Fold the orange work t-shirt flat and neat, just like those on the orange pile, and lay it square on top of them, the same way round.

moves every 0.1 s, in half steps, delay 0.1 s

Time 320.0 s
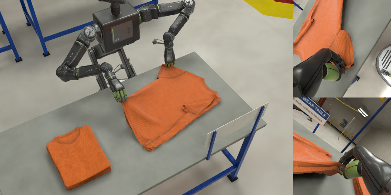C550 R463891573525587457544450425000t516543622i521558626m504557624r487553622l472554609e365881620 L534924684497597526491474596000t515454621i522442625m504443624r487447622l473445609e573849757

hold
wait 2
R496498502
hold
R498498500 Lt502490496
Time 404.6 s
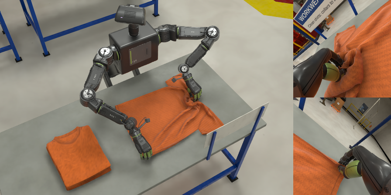C550 R500925493512598483557479421000t516544622i520557626m504556625r488551622l472553609e413863554 L577925601510599488439516577000t517457622i521442625m504444625r487448622l472446609e606845674

L506480504502504502500e504502528
L510474505e504502534
L516470505502506502500e505504546
L525468506502508502500e502506550
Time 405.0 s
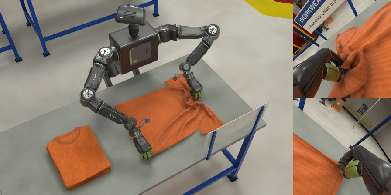C550 R500924493512598483557479421000t516544622i520557626m504556625r488551622l472553609e413863554 L579921602509599489441514579000t517457622i521442625m504444625r487448622l472446609e607846682

L532464506502508502500e500504554
L539464507504508502500e498500552
L543464507504508502500
L546466505504508502500
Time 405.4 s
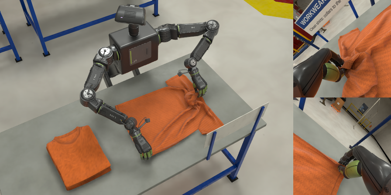C550 R500925493512598483557479421000t516544622i520557626m504556625r488551622l472553609e413863554 L585915603507599491445511583000t517457622i521442625m504444625r487448622l472446609e607846691

L548470505504510502500
L552474504502510502500
L554478504502508502500
L554484504504508502500
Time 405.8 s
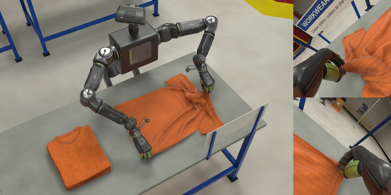C550 R500925493512598483557479421000t516544622i520557626m504556625r488551622l472553609e413863554 L598908604504600493451508587000t517457622i521442625m504444625r487448622l472446609e605845702

L556488504504510502500
L554490502504510502500
L554494502504508502500
L550500502502508502500
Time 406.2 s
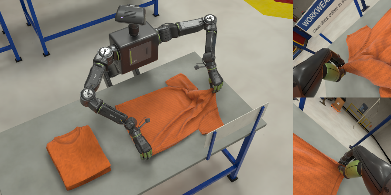C550 R500925493512598483557479421000t516544622i520557626m504556625r488551622l472553609e413863554 L609906605502600496457504590000t517457622i521442625m504444625r487448622l472446609e605846704

L546504503502508502500
L538504501502506500500
L530504500502506500500
L522506500502504500500e501490488
